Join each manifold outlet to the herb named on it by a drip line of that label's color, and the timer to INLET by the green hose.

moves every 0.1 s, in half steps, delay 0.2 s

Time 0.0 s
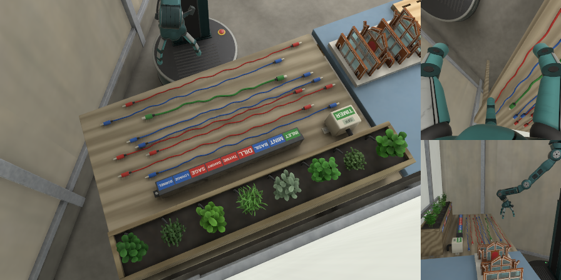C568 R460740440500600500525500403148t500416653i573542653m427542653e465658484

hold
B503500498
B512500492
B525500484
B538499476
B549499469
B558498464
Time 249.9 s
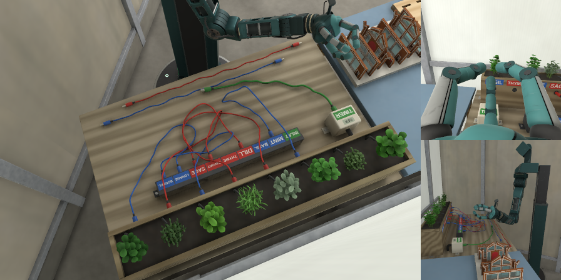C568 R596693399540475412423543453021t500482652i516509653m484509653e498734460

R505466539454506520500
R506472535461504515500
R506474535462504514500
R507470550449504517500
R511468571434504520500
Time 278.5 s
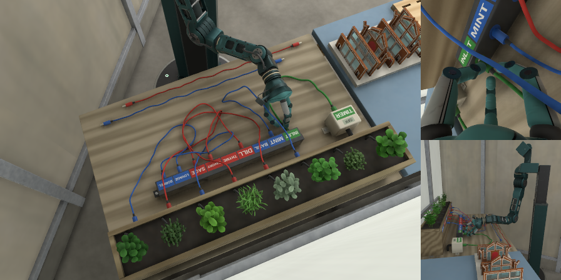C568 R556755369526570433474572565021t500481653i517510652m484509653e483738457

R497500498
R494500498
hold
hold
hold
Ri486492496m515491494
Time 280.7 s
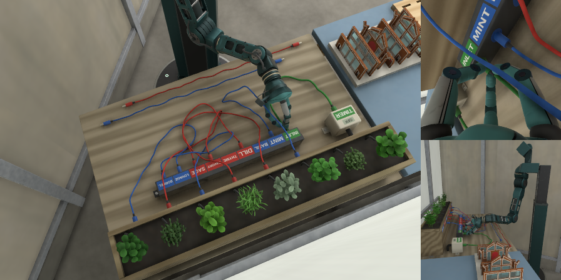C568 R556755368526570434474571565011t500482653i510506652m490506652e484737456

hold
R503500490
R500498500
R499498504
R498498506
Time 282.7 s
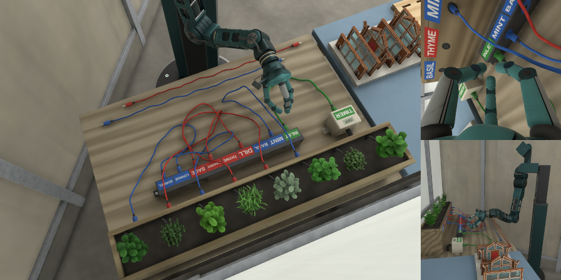C568 R554736376534562429482578560019t500482653i515509653m485509652e481739460

R381478505498524493500
R372500500502528497500
R370506502503530500500
R370510506504532501500
R372510510506532502500
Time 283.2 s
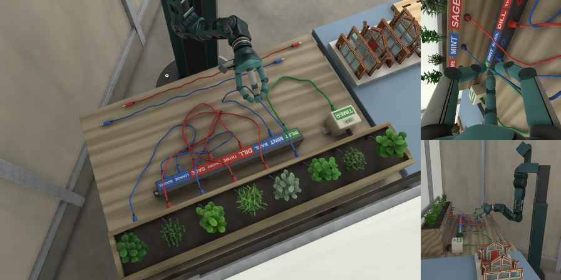C568 R527727379526556421501581558018t500482653i515509653m485509652e467740468

R373508511506534502500
R373510511506536502500
R372514506506540502500
R373518499505544504500
R374524490506548502500
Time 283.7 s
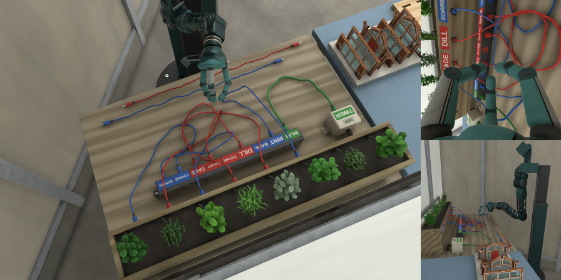C568 R496729381505560420516579560018t500482653i515509653m485509652e456739480

R375526485508550503500
R377528487508552503500
R376528491506554502500
R375532495506554502500
R374532500508554503500
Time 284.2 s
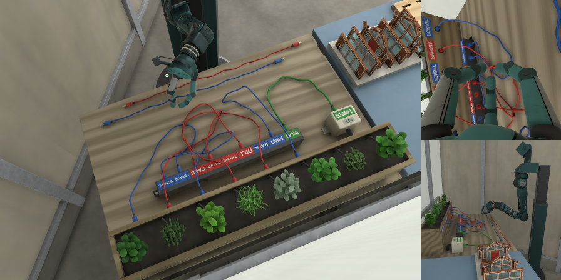C568 R460735379469564430540576551018t500482653i515509653m485509652e459739483

R375536503509554502500
R376536504510556503500
R385540503512552501500
R396540498513546503500
R416534494512534501500
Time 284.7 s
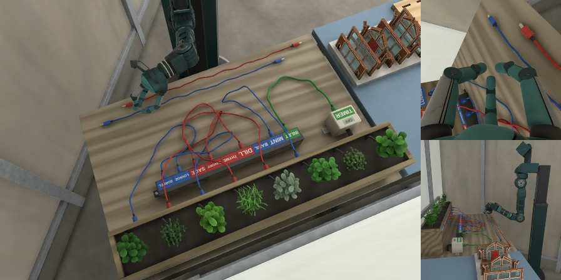C568 R430743380443568453558573535018t500482653i515509653m485509652e465740475

R442526491509522502500
R469514491504510501500
R488506496
hold
hold
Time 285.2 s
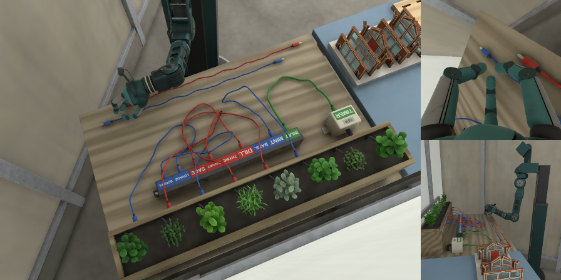C568 R411751380433570475566571524018t500482653i515509653m485509652e465740462

R480508493t500503500i497498500m502499500
R461518485t500504498i494497497m504497498
R451524482500498500500t500512494i484491491m515491492
R454524485t500502499i497498498m503499499
R469514491t500508497i491495495m509495495
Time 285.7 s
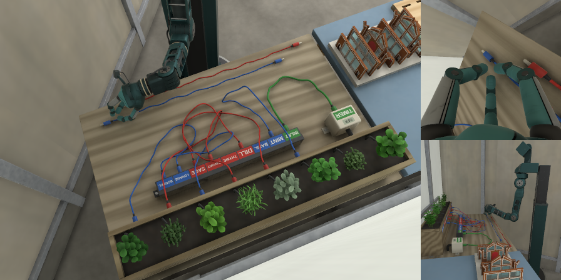C568 R406753378433570475566572524011t500486652i512507651m487507651e465740461

Rt500495503i506504504m495503504
hold
Rm495503503
R500502500
R494514498
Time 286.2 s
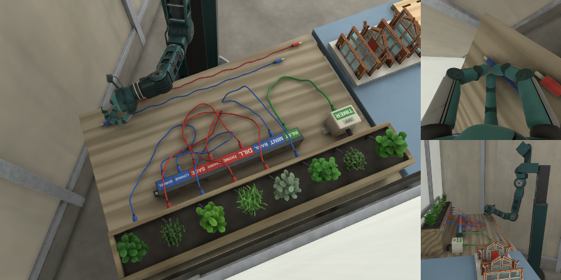C568 R401756376433570475565572525009t500487652i511506652m489506652e464740459

R488524496
R491524496
R495518496
R498510499
hold
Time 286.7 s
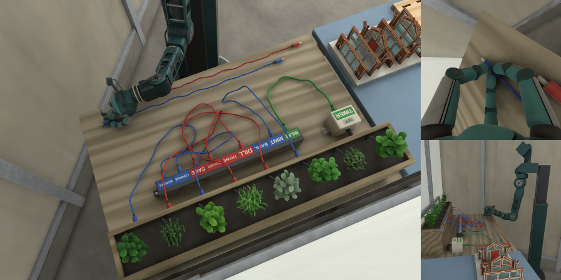C568 R399760376433570475565572525012t500485652i512507652m487507652e463740459

hold
R502504501500500500500i488493494m512493494
Ri483490491m517490491
R500502500i485491492m515491492
Ri487493493m513493493
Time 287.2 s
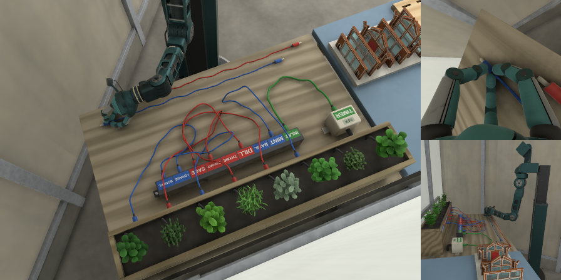C568 R399761376433570474565572525007t500485652i509505651m491505651e463740459

Ri487493493m513493493
Ri487493493m513493493
Ri487493493
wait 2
R502486501
R503468502
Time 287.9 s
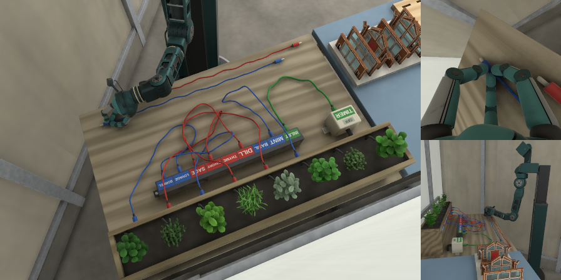C568 R399761376433570474565572525006t500485652i508505652m491505652e463740459

R510446503
R515438504
R512456504
R503482502
hold
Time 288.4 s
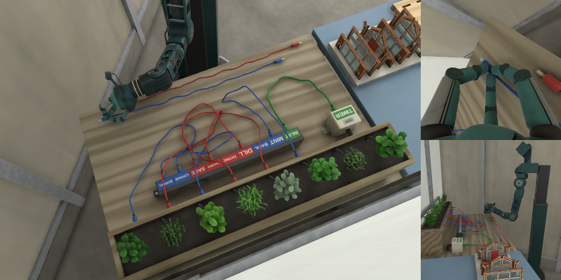C568 R401750376433570474565572525006t500485652i508505652m491505652e463740458

hold
hold
R523474500492492501500
R547448498483482502500
R568426497478472503500
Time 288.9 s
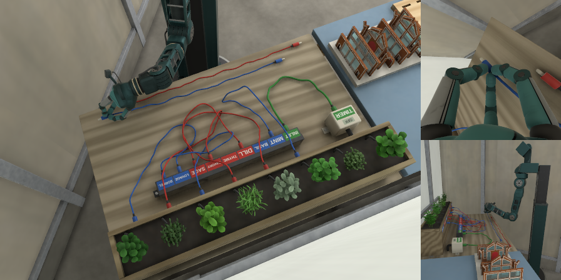C568 R401749377433570474565572525006t500485652i508505652m491505652e463740458

R577416498475468503500
R585412497475464503500
R591418496479460504500
R602438495486454505500
R612464495492452504500
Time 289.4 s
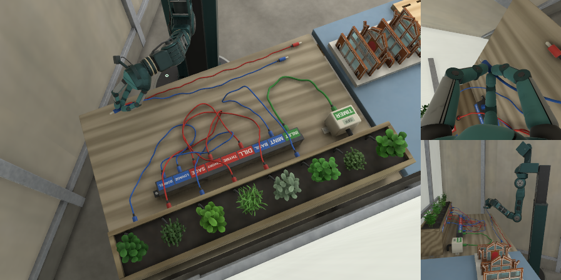C568 R421729375442560444556579526006t500485652i508505652m491505652e466741469

R616486496498450506500
R618498497501448506500
R619506495504448505500
R622508495504450505500
R625508495502450507500
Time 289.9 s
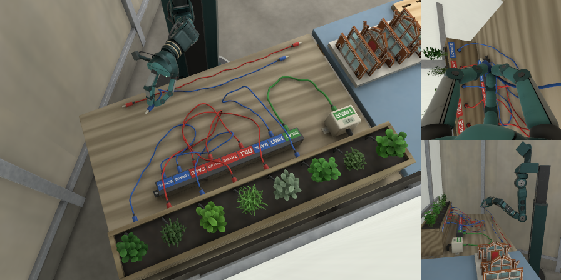C568 R450722374469555422538582543006t500485652i508505652m491505652e464740480

R624508496500450507500
R625510495498450506500
R625514495499452504500
R621530489504456505500
R617548486507462508500
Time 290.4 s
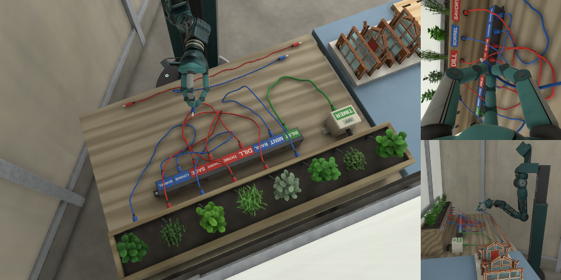C568 R483723373501554416511584554006t500485652i508505652m491505652e460739483

R607568481510466510500
R596580480513470510500
R586584480514474508500
R579578479514478508500
R568566477511484508500
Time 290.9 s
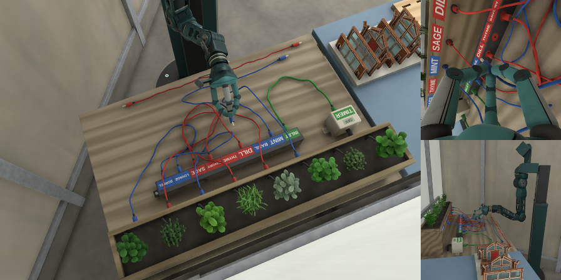C568 R508736370520560422490580559006t500485652i508505652m491505652e461740476

R558554476510488507500
R545542477506492505500
R535530481
R520516487503498500500
hold
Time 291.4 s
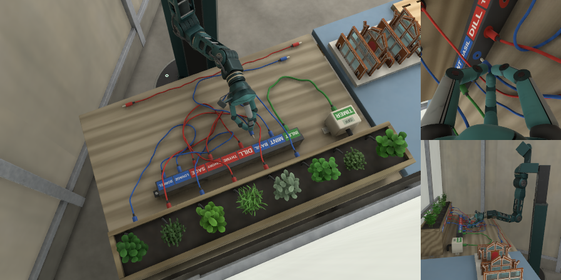C568 R526753364525568431476573563006t500485652i508505652m491505652e468740467

hold
hold
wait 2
R497500500
hold
hold
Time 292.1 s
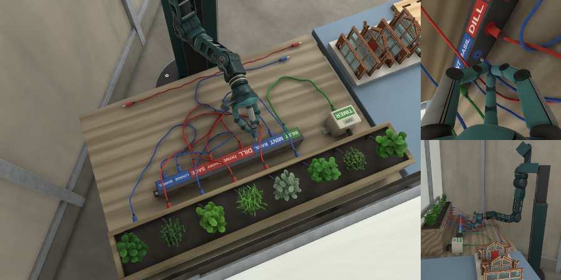C568 R528754363526568432476573564006t500485652i508505652m491505652e469740465

hold
R502500494496502499500
R505500486492502497500
R508500483494502498500
R505498484
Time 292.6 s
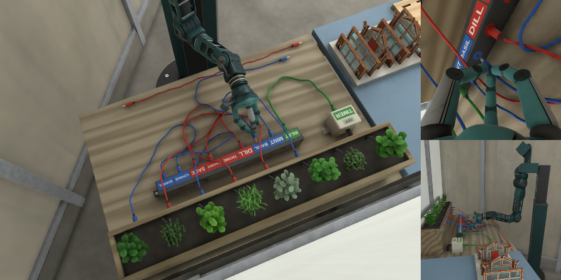C568 R528754362526567431477574563006t500485652i508505652m491505652e469740465

R505498484
R505500484
hold
R503500492
hold
